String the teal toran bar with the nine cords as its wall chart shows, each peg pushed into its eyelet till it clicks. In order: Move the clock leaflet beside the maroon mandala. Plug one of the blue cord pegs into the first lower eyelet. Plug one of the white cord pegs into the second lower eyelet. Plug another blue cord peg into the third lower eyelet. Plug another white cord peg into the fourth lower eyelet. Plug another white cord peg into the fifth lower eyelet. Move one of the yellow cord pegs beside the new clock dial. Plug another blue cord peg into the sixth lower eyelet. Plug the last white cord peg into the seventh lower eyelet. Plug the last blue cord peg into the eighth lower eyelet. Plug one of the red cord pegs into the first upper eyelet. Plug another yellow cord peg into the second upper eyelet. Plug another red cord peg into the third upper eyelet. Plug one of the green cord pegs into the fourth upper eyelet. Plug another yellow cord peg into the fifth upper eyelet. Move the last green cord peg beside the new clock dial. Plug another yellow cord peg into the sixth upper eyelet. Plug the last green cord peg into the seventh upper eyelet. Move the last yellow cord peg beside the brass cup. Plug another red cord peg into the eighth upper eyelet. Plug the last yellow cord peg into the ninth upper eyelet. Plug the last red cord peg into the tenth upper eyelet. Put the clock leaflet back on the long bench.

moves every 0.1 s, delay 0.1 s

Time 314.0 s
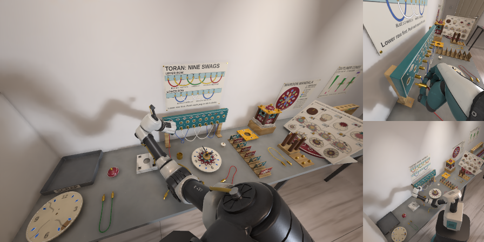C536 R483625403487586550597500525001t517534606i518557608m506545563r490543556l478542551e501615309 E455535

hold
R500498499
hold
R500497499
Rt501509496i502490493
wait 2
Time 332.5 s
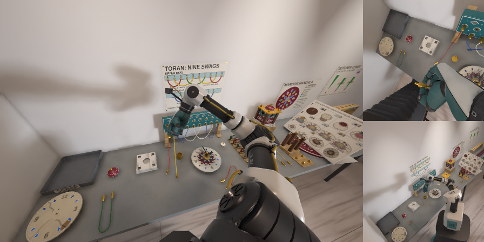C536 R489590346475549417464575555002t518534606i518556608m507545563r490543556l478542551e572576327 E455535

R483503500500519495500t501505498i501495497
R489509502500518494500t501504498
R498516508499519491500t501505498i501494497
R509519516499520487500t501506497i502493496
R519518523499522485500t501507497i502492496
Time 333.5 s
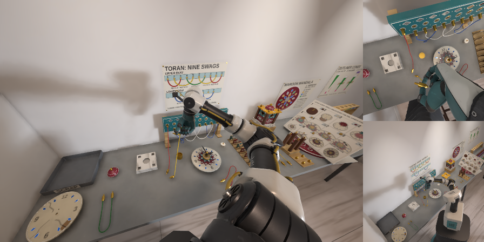C536 R499602366446569452541571557002t518534606i520557608m507545563r490543556l478542551e574577325 E455535

R541513543507538486500
R538514541507537489500
R535514537507534491500
R528513531507529494500
R519511523506522497500
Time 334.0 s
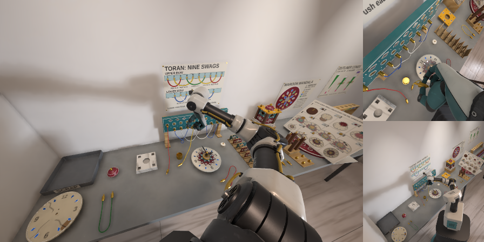C536 R517609387444583493579555526002t518534606i520557608m507545563r490543556l478542551e577575324 E455535

R507509516505515500500
R494509511505509503500t501508496i500492495
R479511508505506507500t501505498i500494497
R465515507506504510500t501504499i500495498
R455517508507503512500t501504498
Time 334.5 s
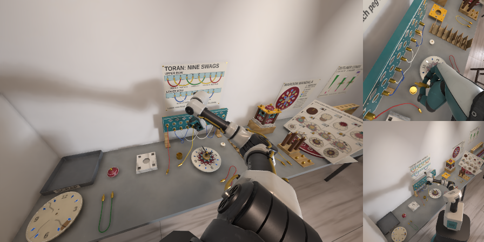C536 R517615395441580512581557514002t518534606i519557608m507545563r490543556l478542551e572584324 E455535

R449519508507503513500i501495497
R452518508507503512500t501506497i501494496
R460514508505503510500i501493496
R472508511504502507500t501507497i502492496
R481504516i501493496
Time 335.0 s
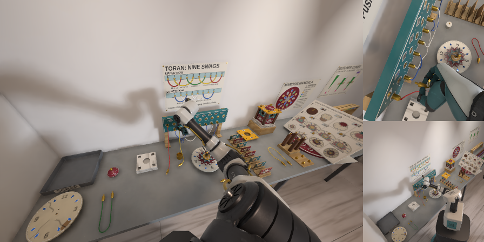C536 R496623400429567522570569517002t519534606i518557608m507545563r490543556l478542551e554604321 E455535

R490501515t500504499i501496498
R495499508t500504498i500495497
hold
Rm500500501
Rr500500501
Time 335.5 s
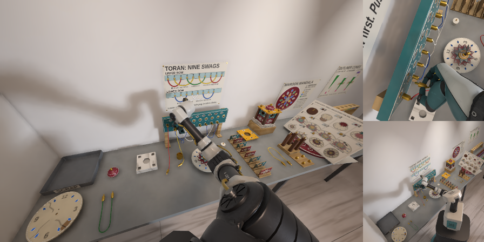C536 R492624405427565523569571518002t518534606i518557608m507545563r490543556l478542551e544606322 E455535

hold
hold
R500497498
hold
R501497498
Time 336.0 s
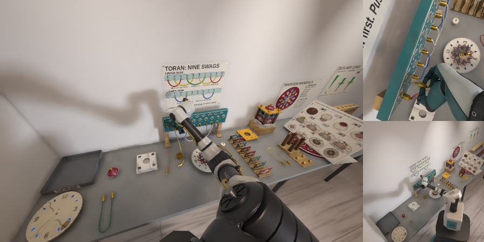C536 R492624405427565523569571518002t518534606i518557608m507545563r490543557l478542551e544606322 E455535

hold
hold
hold
hold
R498498502499502500500
R497499506498502500500
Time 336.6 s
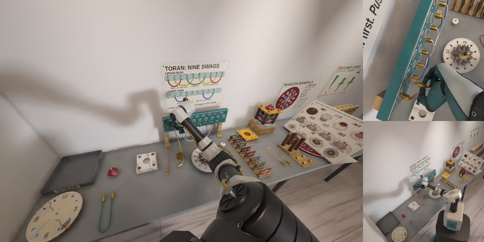C536 R492624405427565523569571518002t518534606i518557608m507545563r490543557l478542551e544606322 E455535

R496499508497502499500
R497499507
R498498505
R499498504500501500500
R499497503
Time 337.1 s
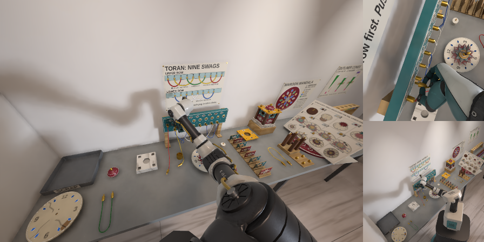C536 R491624409429566522570570514002t518534606i518557608m507545563r490543557l478542551e538605324 E455535

R499498504
R498498504
R498498505
R498498503
hold
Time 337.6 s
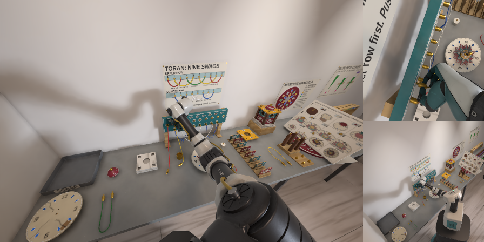C536 R491624411429566523570571513002t518534606i518557608m507545563r490543557l478542551e535604326 E455535

Rt500505498i501493497
Rt501506497i502493496r500500499
Rt501507497i502492496m500500499
Rt501508497i502491495
Rt501509496i501490494
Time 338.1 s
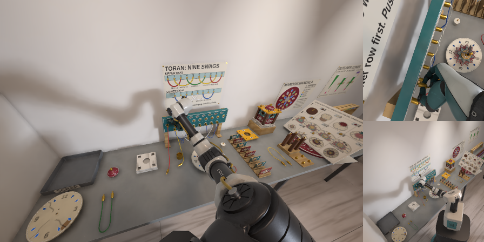C536 R490624412429566523570571513002t518534606i519557608m507545563r490543556l478542551e534604326 E455535

hold
hold
hold
R500498498t501506498i502493497
Rt500501499i500498499
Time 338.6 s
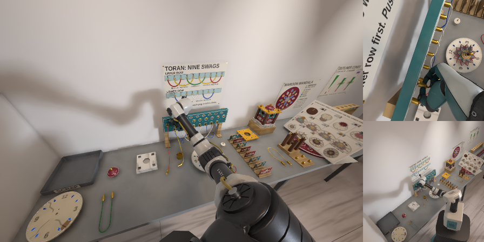C536 R490624412429566523570571513002t518534606i518557608m507545562r490543556l478542551e534604326 E455535

R500498497t500498500i500501500
R500498496t500497500i499503499
R501498492
R502498487i500501500
R502499485t500501500
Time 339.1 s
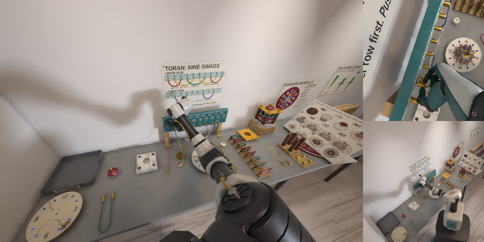C536 R491624410429566523570571513006t518531606i518560607m507545562r490543556l478542551e535605325 E455535

R502501485i500502500m500500501r500500501l500500501
Rm500499505r500498504l501498503
R500499495m500498507r500499503l501497504
Rm500498507r500498506l500499504
Rm500500506r500500504l500499502
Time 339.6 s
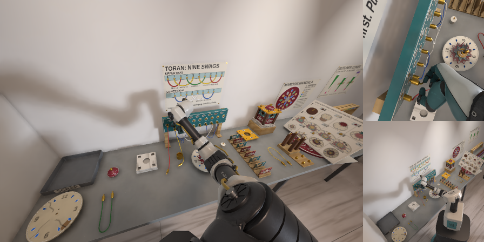C536 R491625406429566523570571513005t518532606i518562607m507544568r490542559l479540554e540606323 E455535

Rm500500505r500500504l500500502
Rr500500502
Rr500500502l500500502
R500498499t499505500i500495500r500499502l501500503
Rr500499502
hold
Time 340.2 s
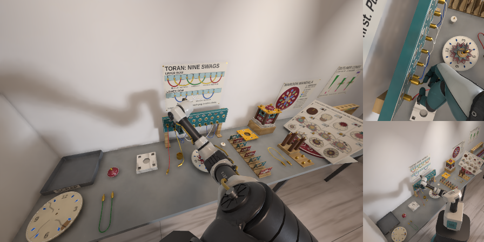C536 R491625406429566523570571513004t518533606i518561608m507543574r490541565l478539558e540606323 E455535

R500498499i500495500
hold
Rt500499500i500495500
Rt501496500i501495499
Ri501495499
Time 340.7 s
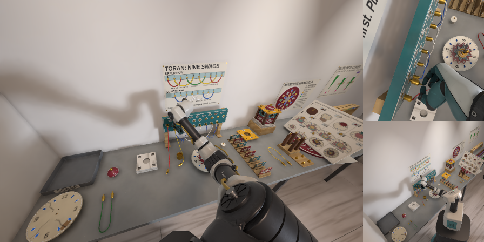C536 R491625406429566523570571513000t517537606i519554608m507543574r490540566l479539559e540606323 E455535

Rt500497500i501496499
R500498499t500501500i499500500
R499498501t500505498i500498498m500500499r500500499l500500499
R498497503t501510496i501494496m500500497r500500497l500500497
R497497506t501512494i502490494
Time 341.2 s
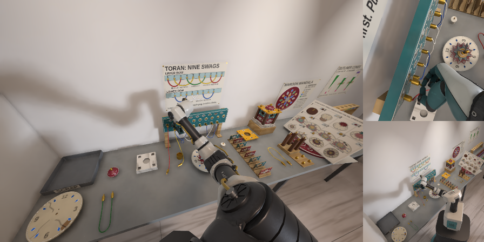C536 R491625406429566523570571513000t518535606i519550607m507543574r490540566l479539559e540606323 E455535

R497496508t501511495m500500497r500500497
R497497510i501491494m500500497r500500497l501500498
Rm500500497l501501498
R498498506t501511495i502490494m500500497r500500497l501501498
Rm500500497r500500497l500500498
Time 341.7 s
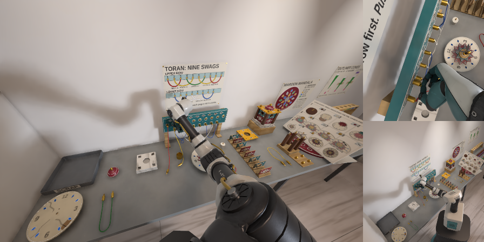C535 R490624410429566523570571513000t518538605i520549606m507543569r491540561l479540555e536605326 E455535

Rm500500497l500500498
R497498504t502511494m500500497r499501497l500500498
Rm500500497l500501498
Rm500501498
R497498505r500501499l500501499
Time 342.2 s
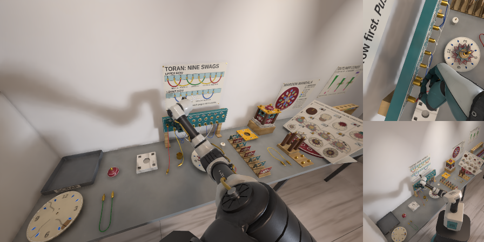C535 R490624410429566523570571513000t517539606i520549607m507544564r490540557l479541552e536605326 E455535

R497498506m500501499r500502499
R496498507l500501499
hold
hold
Rr500501500
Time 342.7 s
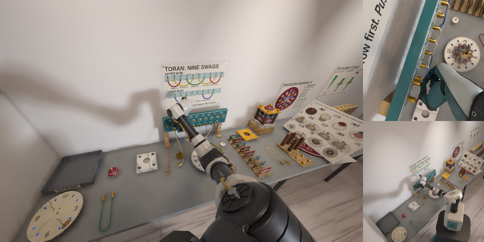C535 R490624411429566523570571513000t517539606i520549607m507545563r490542556l478542551e535605327 E455535

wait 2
R498498504t501508496i501493495m500500501r500500501l501499501
R499498499t501500500i500504499m500499505r500498504l501498504
R500498497t500491501i498514501m499499510r500497508l500499505
R500497497500500500500t500491500i497515501m499500508r500498505l500499505
R505494495500499500500t500490501i497515501m500500506
R511489489500498499500i499507500m500500502r500500502
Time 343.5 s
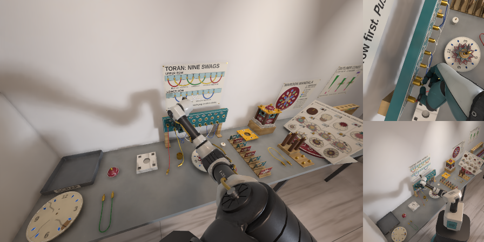C536 R491624409429566524570571513004t518533606i518560607m506544571r490540563l478540556e538606324 E455535

R513490484501493498500i500502500m500500502l500500502
R509495481501487498500r500500502
R503504480501479497500m500500501r500500502
R498510480501474497500
R495513480501471497500l500499501
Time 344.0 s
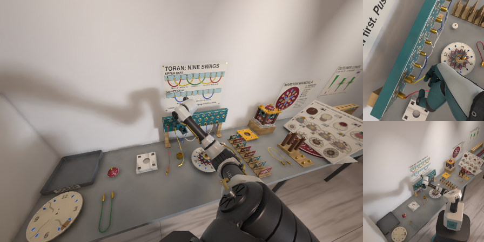C536 R495623402428568513569568524012t518528607i518566607m506544574r490540565l478540558e548604323 E455535

R495514481502471497500
R495513482503471498500l501499501
R496514482503472499500
R495513483503472500500
R494513484504472500500
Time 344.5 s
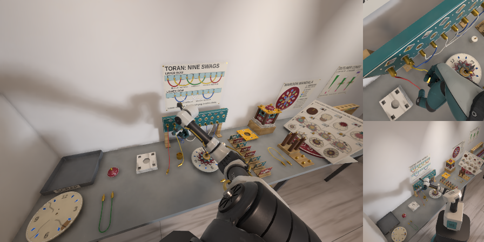C536 R493630392432571482552564556012t518528607i518566607m506544574r490540566l479539560e554605320 E455535

R494515485505471501500
R493516485506470502500
R493516484507469503500
R493517484508468504500
R493518483509466505500
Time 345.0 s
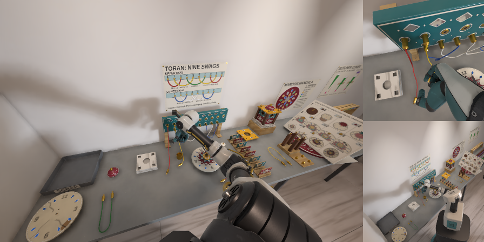C536 R490638384445572458518559579012t518528607i518566607m506544574r490540566l479539560e556607318 E455535

R493520483510464506500
R492521482512463507500
R492522481513463509500
R492522480514463509500
R493521480515463510500
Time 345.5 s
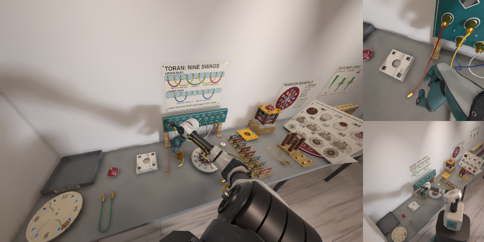C536 R487648376467577445464544582012t518528607i518566607m506544574r490540566l479539560e557610314 E455535

R493521479515463510500
R494522478515464511500
R494521478516466511500
R495520479516467511500
R496516481514473510500
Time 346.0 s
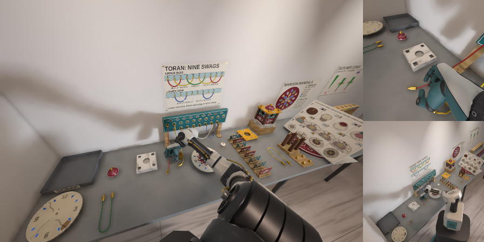C536 R485660367485586451417516553012t518528607i518566607m506544574r490540566l479539560e556614311 E455535

R498513485511479508500
R499507491507488505500
R499502496503494502500
hold
R499498499
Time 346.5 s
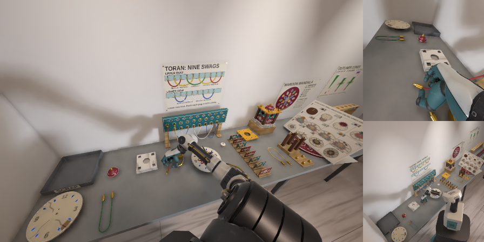C536 R484666362489592461404500527012t518528607i518566607m506544574r490540566l479539560e555616308 E455535

hold
R498500499
R496507498500501500500
R493513498499502500500
R492516498499503500500
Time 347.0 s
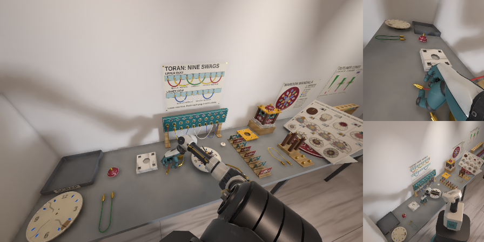C536 R483668362489592461404500527012t518528607i518566607m506544574r490540566l479539560e554617308 E455535

R493514498
R496513497
R497511497501501500500
R498509497
R499507497
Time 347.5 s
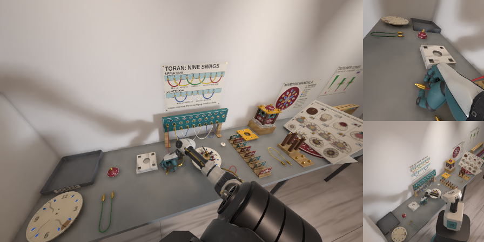C536 R481675361488591461405500530012t518528607i518566607m506544574r490540566l479539560e549620306 E455535

R499505497
R500503498
R499501499
hold
hold
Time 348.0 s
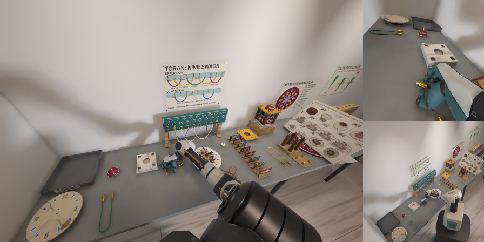C536 R480677360488591461405500530012t518528607i518566607m506544574r490540566l479539560e548621305 E455535

R500499499t499501500
Rt499503500i500498501
Rt499505500i500495501
Ri500495500
Rt500503500i501495500
Ri501494500
Rt500501500
Rt500497500i500495500
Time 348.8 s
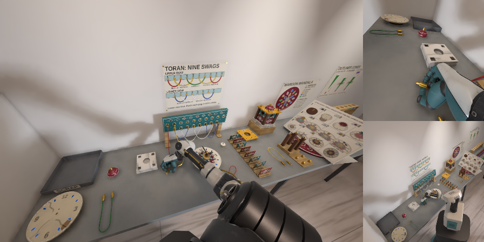C536 R480677361488591461405500530004t518533606i518560608m506544574r490540566l479539560e548621305 E455535

Rt500501499i500497498
Rt500506497i501494496m500500497r500500497l500500498
Rt501511496i502491495
Rt500508497i501493497m500500497r500500497l501500497
R500489501t501504498i501496498m500500497r500500497l501501497
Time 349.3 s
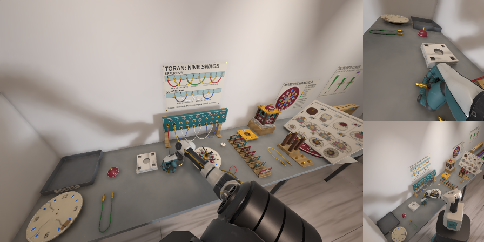C536 R481677360488591461405500530001t518533606i519556607m506544572r490540564l479539558e548621305 E455535

R500476504500501500500m500500497r500500497
R501466507498504499500t500504498i501495498m500500497r500500497l500500498
R502464509495508498500m500500497r500500497l500500498
R504467513491516495500m500500497l500500498
R504470518488525493500
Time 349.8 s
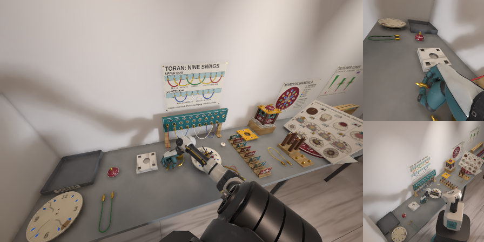C536 R481667363487591459406502535001t518534606i519557608m506544568r491540560l479540554e552618308 E455535

R505473520485532492500m500501497r499501499l500501498
R507472522484536492500
R509473522483537492500t501505498i501493497r500501499
R510473521483538492500t501506498i502492496r500501499l500501499
R511474520484538493500t501507497m500500499
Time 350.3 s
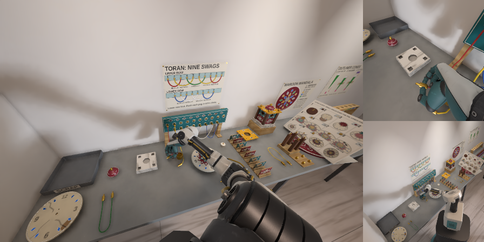C536 R484654372474582448435525572002t518534606i518557609m506545564r490541558l479541552e557612312 E455535

R512475519485538493500t501508496i502491495r500501499
R514477518485538494500t501509495i501490494r500501499
R514478517486537495500
R514480515488535496500r499501499
R513482514489533496500
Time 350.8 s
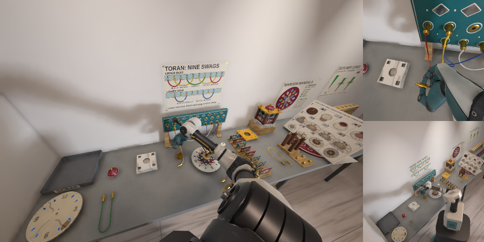C536 R489643382450572453490550586001t518534606i520557608m506545563r490542556l478541551e562606315 E455535

R514483514490532497500i500491495
R513484514491531498500t501507497i500493496
R513484513493530498500
R512484513493530499500t501504498i501495497
R512483513494530499500i501495498
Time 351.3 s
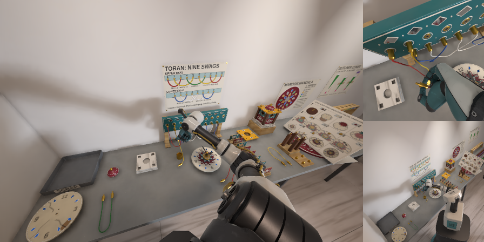C536 R495636389433569473535562570001t518534606i518557608m506545563r489543556l478542551e565601318 E455535

R512483514494530500500t500504498
R512484514495530501500m500500501
R513484515496531502500
R512484515497529502500
R510485515497527503500
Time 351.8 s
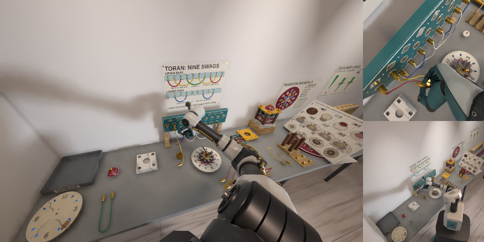C536 R501628398426567502562568540002t518534606i518557609m506545563r489543556l478542551e566598320 E455535

R506488518498521502500
R500492522499514502500
R497495518
R497498509500502500500i501494497
hold
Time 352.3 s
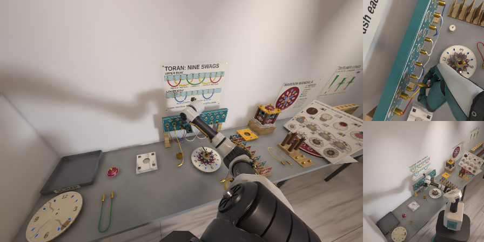C536 R504624408427564523568571518002t518534606i519557609m506545564r489543556l478542551e558599323 E455535

R500498498
hold
hold
hold
hold
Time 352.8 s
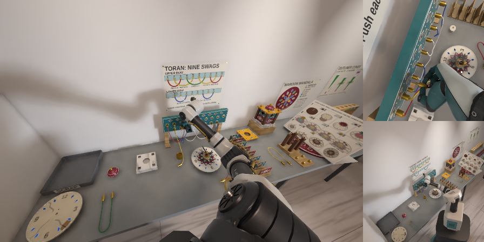C536 R504624408427565523569571517002t518534606i518557609m506545564r489543556l478542551e557600323 E455535

hold
hold
hold
hold
R500498500500501500500
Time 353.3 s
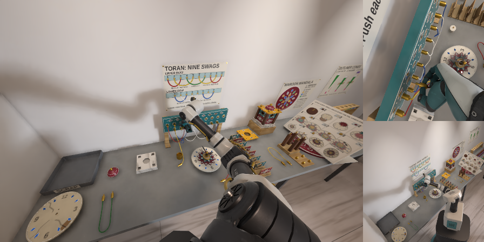C536 R504624408427565523569571518002t518534606i518557609m506545564r489543556l478542551e557600323 E455535

R499498503499504500500
R497498507498506500500
R495498508497506499500
R496498508498504499500
R497498506
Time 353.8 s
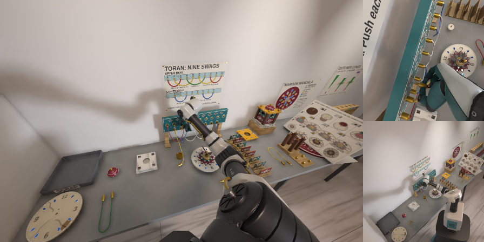C536 R503624411429566526570571511002t518534606i518557609m506545564r489543556l478542551e551601324 E455535

R498498505
R499498504
R498498504
R498498504
R497498504
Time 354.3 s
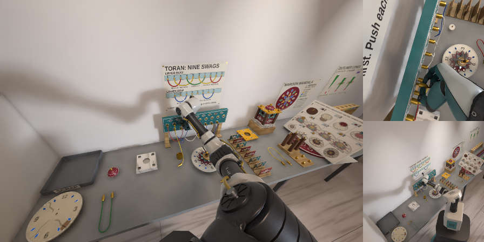C536 R502624414430566526570571510002t518534606i518557609m506545564r489543556l478542551e546601326 E455535

R498498503
R499498501i501493496
Rt501506498m500500499
Rt501507497i502492495
Ri502491495
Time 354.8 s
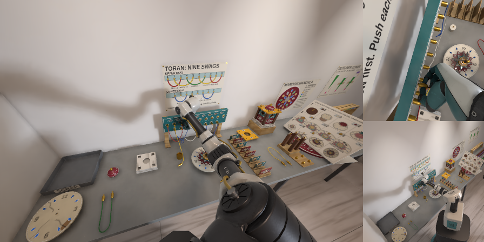C536 R502624415430566526570571510002t517534606i518557609m506545563r489543556l478542551e543601327 E455535

Rt501509496i502490494
hold
R499497500
R499498501
R499498501
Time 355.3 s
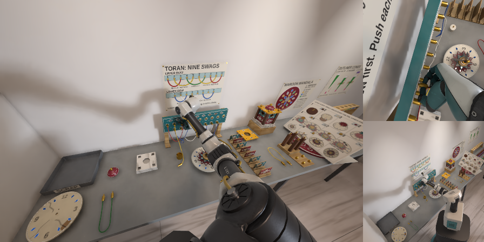C536 R502624416430566526570571510001t517534606i518557608m506545563r489543556l478542551e543601327 E455535

R499498501
hold
hold
R499498499t501505498i501495498
R500498498t501500500i500499500
Rt500498501i500502500
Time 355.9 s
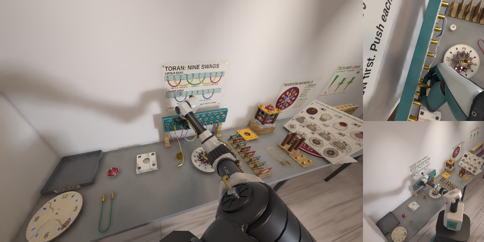C536 R502624416430566527570571510001t517534606i518557608m506545563r489543556l478542551e543601327 E455535

R500498497t500496500i500503500
R501499491i500502499
R502499485t500499499
R503500482t500502500
R502500483t500502500i500502500m500499503r500499502l500499501
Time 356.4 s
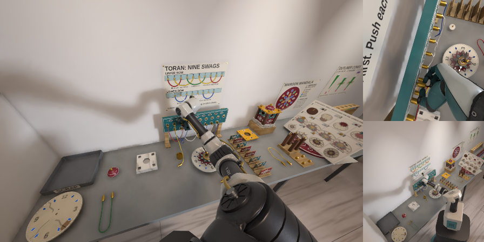C536 R502624413430566527570571510007t517531606i518560608m506545563r489543556l478542551e547601325 E455535

R501500488m500499506r500499504l500499504
Rl500499503
Rt501500500m500500506r500499506l501499505
Rm500500506
Rr500499505l500500503
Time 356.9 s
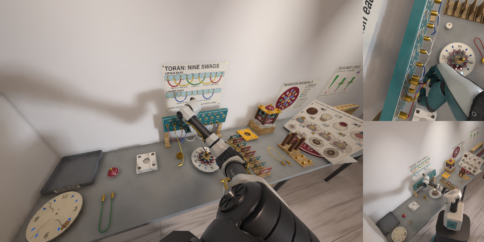C536 R503625409430566527570571510005t517533606i518562608m506544569r490541561l478540555e552602324 E455535

Rl500500502
hold
R500498499t500505500i500495500m500500501l501499502
hold
Ri501495500
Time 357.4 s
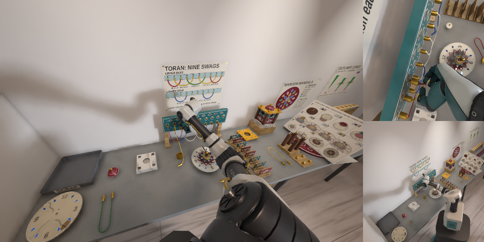C536 R503625409430566527570571510002t518535606i518560608m506543574r490540566l478539559e552602324 E455535

Ri501495499
Ri501495499
Rt500496500i500495500
Ri500496500
Ri501496499
